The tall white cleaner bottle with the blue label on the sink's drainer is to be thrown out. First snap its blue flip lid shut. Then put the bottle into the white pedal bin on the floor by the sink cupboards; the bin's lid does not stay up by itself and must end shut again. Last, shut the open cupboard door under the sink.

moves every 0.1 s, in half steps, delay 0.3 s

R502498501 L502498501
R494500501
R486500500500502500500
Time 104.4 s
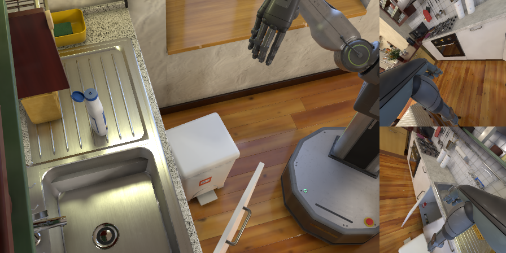C559 R570730457500600500452500412114t518487647i525624648m505625649r485625645l467623622e573729547 L751760330500600500548500588114t518513647i525376648m505376649r485375645l467377622e836705401

R467504495501506503500
R446506491502508504500
R422512487501512506500
R397516484500514507500
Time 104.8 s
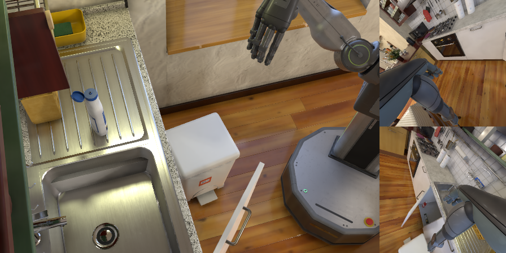C559 R568730457500600500451500413114t518487647i525624648m505625649r485625645l467623622e572729546 L751760330500600500548500588114t518513647i525376648m505376649r485375645l467377622e835705401

R378522481500518507500
R365528482501520510500
R361530484501520510500e466532468
R363530486499520512500e473526475
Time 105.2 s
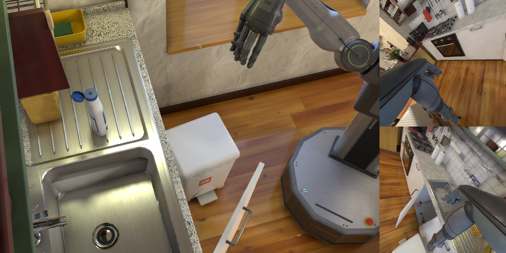C559 R556732455498600501446499416114t518487647i525624648m505625649r485625645l467623622e568731543 L751760330500600500548500588114t518513647i525376648m505376649r485375645l467377622e835705401

R361532489498520513500e486516486
R360534491497520512500e488512489
R359538495496520514500e483522486 L503500502
R360540498496520514500e469544474
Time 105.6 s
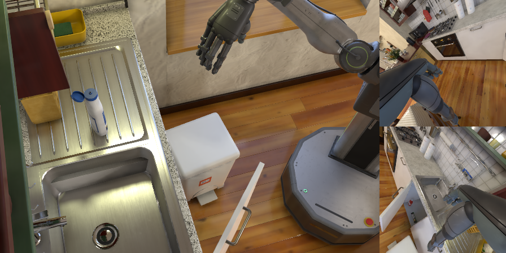C559 R533737452494600501437497422114t518487647i525624648m505625649r485625645l467623622e562737537 L751760330500600500548500588114t518513647i525376648m505376649r485375645l467377622e836705401

R359542499494520516500e457562464
R360544501493520514500
R360546501493520514500
R364546503493520514500
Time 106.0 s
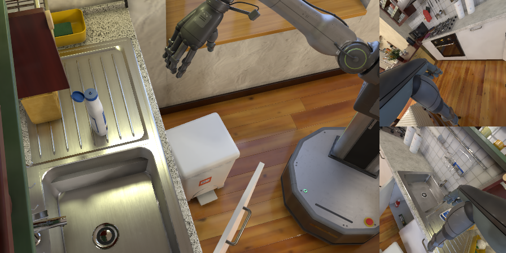C559 R513742451489599501430493429114t518487647i525624648m505625649r485625645l467623622e559740535 L751760330500600500548500588114t518513647i525376648m505376649r485375645l467377622e836705401

R365548501492520516500
R366552502492520516500
R366556502493518517500
R369558502493518517500
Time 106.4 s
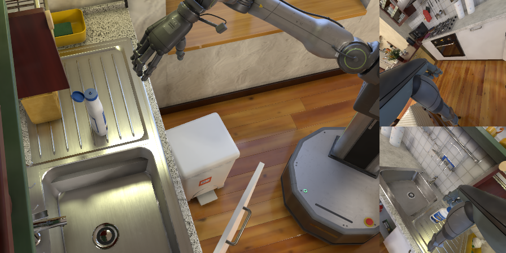C559 R488750451482598498423484438114t518487647i525624648m505625649r485625645l467623622e552751528 L751760330500600500548500588114t518513647i525376648m505376649r485375645l467377622e836705401

R372560501493518517500
R377562497492518516500
R388558495494516516500
R403550491496514514500
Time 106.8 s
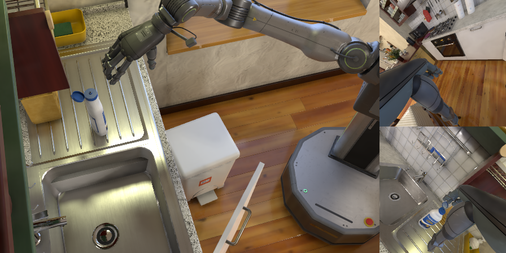C559 R466759451474597496419476447114t518487647i525624648m505625649r485625645l467623622e547762521 L751760330500600500548500588114t518513647i525376648m505376649r485375645l467377622e836705401

R426540489497510512500
R449528490498508511500
R470516494
hold
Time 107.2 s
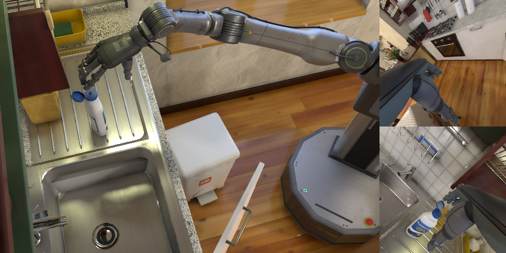C559 R448769451467594495417469454114t518487647i525624648m505625649r485625645l467623622e543771511 L751760330500600500548500588114t518513647i525376648m505376649r485375645l467377622e836705401

R496498499
R500496500499500502500
hold
hold
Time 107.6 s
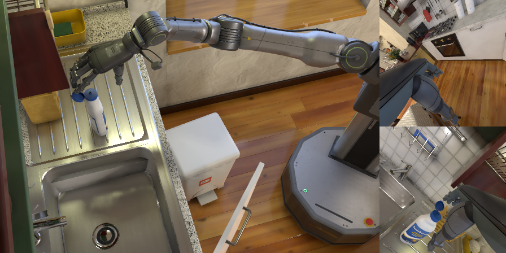C559 R442772450464593496416466457114t518487647i525624648m505625649r485625645l467623622e542774506 L751760330500600500548500588114t518513647i525376648m505376649r485375645l467377622e836705401

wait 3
R506494502
hold
R506494502
hold
hold
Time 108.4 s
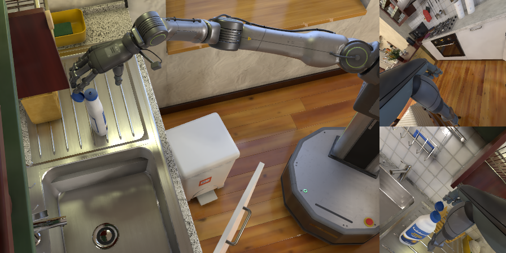C559 R442772449464593495417465457114t518487647i525624648m505625649r485625645l467623622e542774506 L751760330500600500548500588114t518513647i525376648m505376649r485375645l467377622e836705401

R499504502
R490514501
R472520491
R458522479501502498500
R451522472503504495500
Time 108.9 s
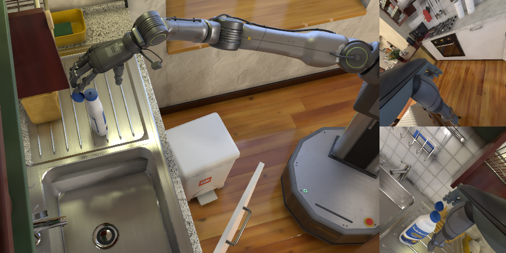C559 R442772450464593495417465457114t518487647i525624648m505625649r485625645l467623622e542774506 L751760330500600500548500588114t518513647i525376648m505376649r485375645l467377622e836705401

R453522469507504490500
R464524471509506487500
R481530478511506483500
R499530487513506484500
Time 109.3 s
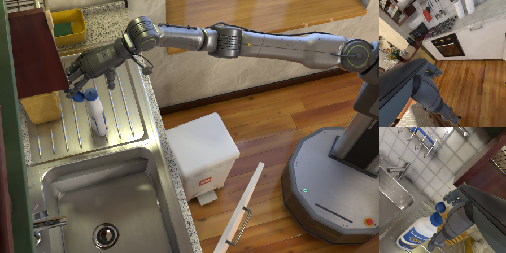C559 R435776447466594496415467458114t518487647i525624648m505625649r485625645l467623622e541775498 L751760330500600500548500588114t518513647i525376648m505376649r485375645l467377622e836705401

R513520499511506488500
R520506506
R524490511502502497500
R523478513502500497500
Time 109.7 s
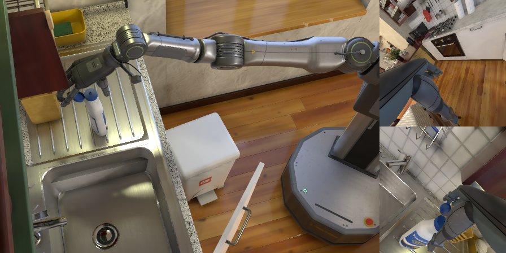C559 R432781444475597502412478459114t518487647i525624648m505625649r485625645l467623622e541769481 L751760330500600500548500588114t518513647i525376648m505376649r485375645l467377622e836705401

R521470512502500494500
R522464510502500494500
R523464508
R526466512501502498500
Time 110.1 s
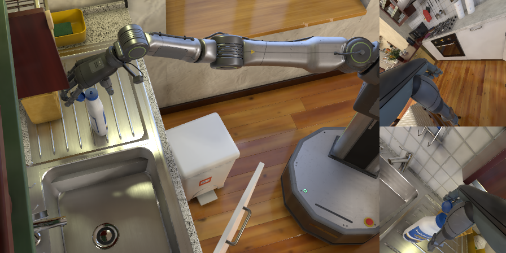C559 R435781445477597505411481459114t518487647i525625648m505625649r485625645l467623622e541770482 L751760330500600500548500588114t518513647i525376648m505376649r485375645l467377622e836705401

R528472516
R534478521
R539482524498500499500
R545488526495500497500
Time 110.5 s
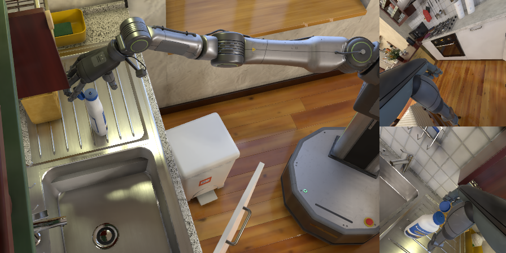C559 R438776447479598505410483460114t518487647i525625648m505625649r485625645l467623622e541767482 L751760330500600500548500588114t518513647i525376648m505376649r485375645l467377622e836705401

R547494527494502494500
R547500527494502494500
R544506527494502494500
R539514524
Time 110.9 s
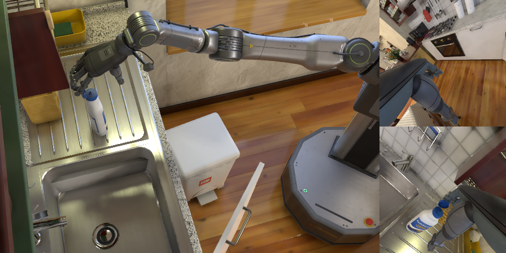C559 R444773450479598505410483460114t518487647i525625648m505625649r485625645l467623622e541770490 L751760330500600500548500588114t518513647i525376648m505376649r485375645l467377622e836705401

R531522518498500496500
R523528513
R514532507
R511536505
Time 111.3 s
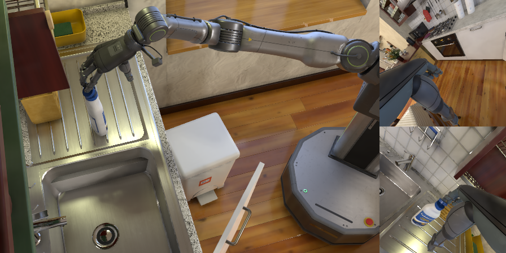C559 R450775454482598502409484462114t518487647i525624648m505625649r485625645l467623622e541772502 L751760330500600500548500588114t518513647i525376648m505376649r485375645l467377622e836705401

R508544503
R505550503i500497501m501495502
R501550503i500496502m501493503
R498548503i501494502m502490503
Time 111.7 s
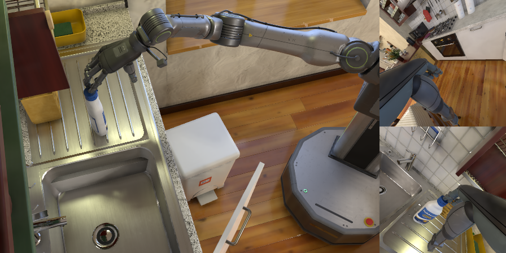C559 R452777455481598502409483462114t518487647i525627647m504629648r485625645l467623622e543773509 L751760330500600500548500588114t518513647i525376648m505376649r485375645l467377622e836705401

Ri501492503m502487504
R493538503i501491503m503486504
R493528503i502490503m503484504
R493514503i502489504m503483505
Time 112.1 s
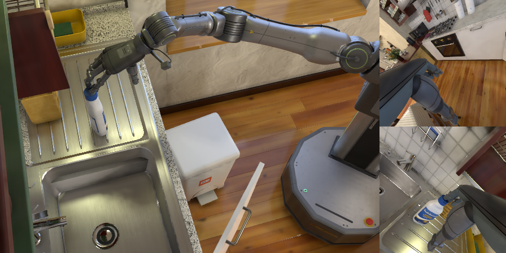C559 R453779455476597500410478462114t518487647i524629646m503633647r485625645l467623622e544774515 L752760330500600500548500588114t518513647i525376648m505376649r485375645l467377622e835705400

R493502503i502489504m503482504
R496494502i501489504m503482504
R499490502m503483503
R502484501
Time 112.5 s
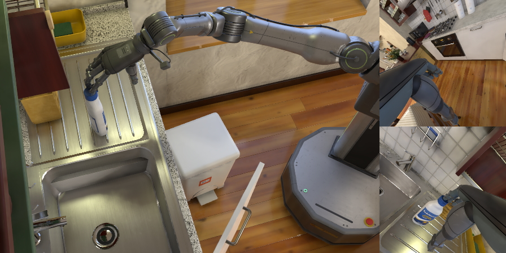C559 R452779455476597500410478462114t518487647i525626648m504629648r485625645l467623622e544774515 L752760330500600500548500588114t518513647i525376648m505376649r485375645l467377622e835705401

R500478500i500498501
R488474492504500493500t500507501i499500499m500498499r500497500l500498501
R469474482506500499500t500510501i499498499m498501498r500493500l500495503
R451478469508502503500t500512501i499497498m498501498r500491500l500493504
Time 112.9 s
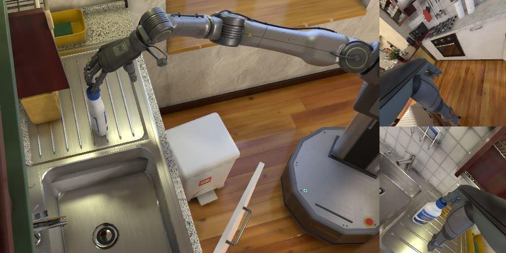C559 R452776455480598501409482462111t518487647i526617651m506616651r485625645l467623622e543773509 L751760330500600500548500588114t518513647i525376648m505376649r485375645l467377622e835705401

R437488461510502507500t500511500i500498498m499497499r500490500l500493503
R432496457512502508500t500504500m500496500r500489500l501493503
R438500459512502508500t500504500i500501499m500495500r500495500
R452500468509500508500i500498500m500495500r500496500l500498501
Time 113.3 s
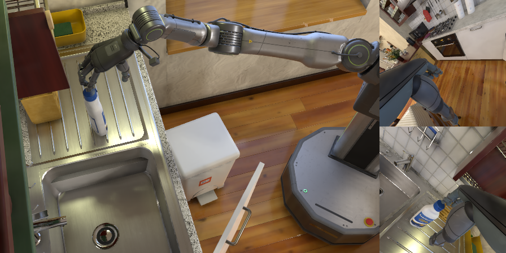C559 R446773452482598504409485462097t518499648i525611651m505615649r485617645l467617626e541771498 L751760330500600500548500588114t518513647i525376648m505376649r485375645l467377622e836705401

R473498479507500507500i500497500m500496500r500498500l499500500
hold
Rt500501500i500501500
Rt500506500i500499500m500498500
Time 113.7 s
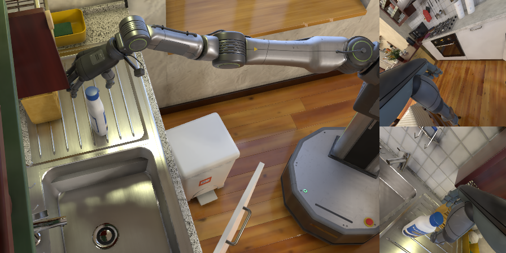C559 R437773447480598508409484462089t518503648i525611650m505609649r485610645l468609629e542763479 L751760330500600500548500588114t518513647i525376648m505376649r485375645l467377622e836705401

Rt499500500m500499500
Rt500502500i500499500
Rt500497500i500499500m500501500
hold
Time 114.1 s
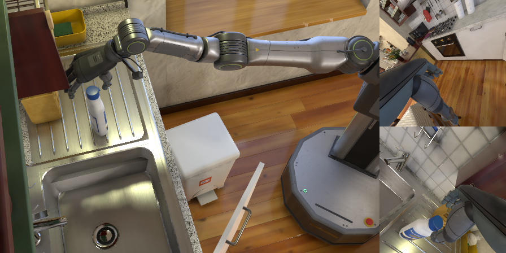C559 R435773446478597510409483461083t518507648i525608650m505607649r485608645l467607630e542761476 L751760330500600500548500588114t518513647i525376648m505376649r485375645l467377622e836705401

hold
hold
hold
hold
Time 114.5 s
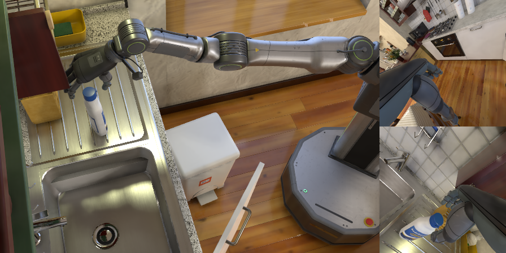C559 R435773446477597510409483461084t518505648i525607650m505607649r485608645l467607630e542761476 L751760330500600500548500588114t518513647i525376648m505376649r485375645l467377622e836705401

hold
hold
hold
hold
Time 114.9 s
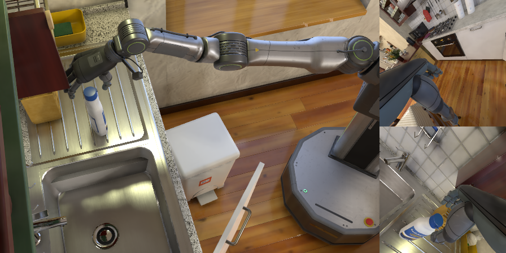C559 R435773446477597510409483461085t518505648i525607650m505607649r485608645l467607630e542761476 L751760330500600500548500588114t518513647i525376648m505376649r485375645l467377622e836705401

hold
hold
hold
hold
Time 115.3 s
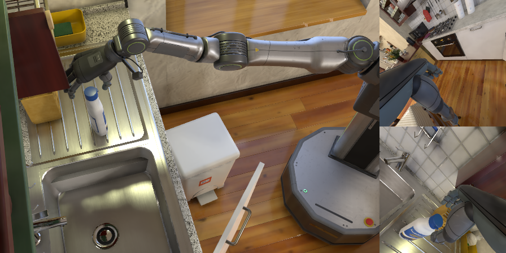C559 R435773446477597510409483461085t518505648i525607650m505607649r485608645l467607630e542761476 L751760330500600500548500588114t518513647i525376648m505376649r485375645l467377622e836705401

hold
hold
hold
hold
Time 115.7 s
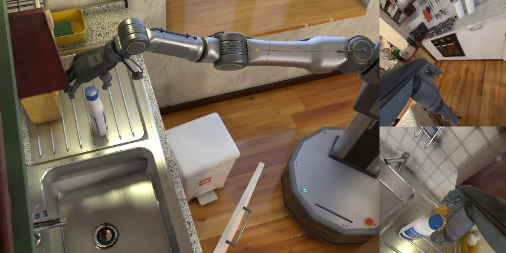C559 R435773446477597510409483461085t518505648i525607650m505607649r485608645l467607630e542761476 L751760330500600500548500588114t518513647i525376648m505376649r485375645l467377622e836705401

hold
hold
hold
hold
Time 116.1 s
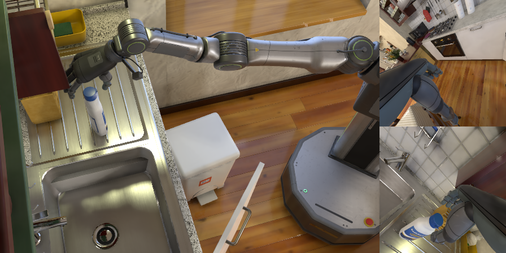C559 R435773446477597510409483461085t518505648i525607650m505607649r485608645l467607630e542761476 L751760330500600500548500588114t518513647i525376648m505376649r485375645l467377622e836705401

hold
hold
hold
hold
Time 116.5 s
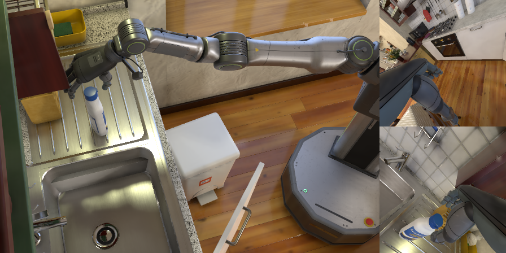C559 R435773446477597510409483461085t518505648i525607650m505607649r485608645l467607630e542761476 L751760330500600500548500588114t518513647i525376648m505376649r485375645l467377622e836705401

hold
hold
hold
hold
